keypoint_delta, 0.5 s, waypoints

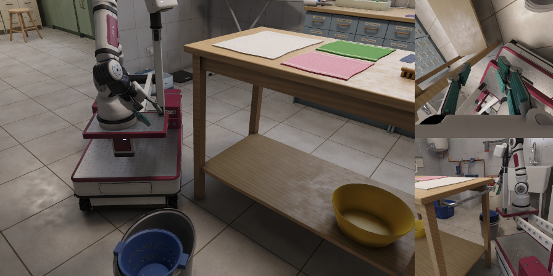R -199 511 1051, 43 80 43, -77 57 -28, 52. Camera 1178, 1 50 87, 100 -1 0

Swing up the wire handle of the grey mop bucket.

R436670416543487433543496470
